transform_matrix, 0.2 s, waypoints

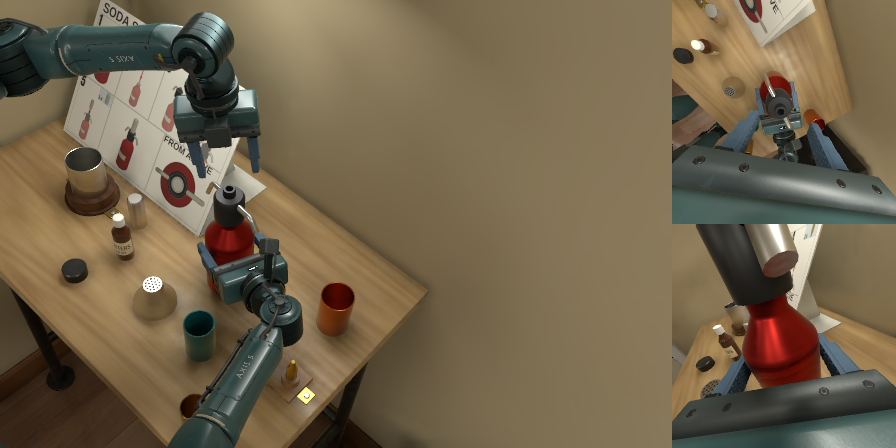R 536 200 948, 1 97 -22, 100 -2 -1, 83. L 534 197 1136, 13 -6 -99, 91 -38 14, 68. Base. Camera 274 -410 1792, 41 51 -76, 86 -50 13
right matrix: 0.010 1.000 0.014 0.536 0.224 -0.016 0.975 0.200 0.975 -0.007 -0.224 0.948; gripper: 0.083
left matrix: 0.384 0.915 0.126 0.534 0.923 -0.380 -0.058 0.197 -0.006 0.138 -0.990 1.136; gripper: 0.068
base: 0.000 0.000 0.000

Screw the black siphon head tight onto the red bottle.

right matrix: 0.010 1.000 0.014 0.535 0.227 -0.016 0.974 0.200 0.974 -0.007 -0.227 0.948; gripper: 0.072
left matrix: 0.053 0.998 0.043 0.536 0.998 -0.052 -0.020 0.197 -0.018 0.044 -0.999 1.136
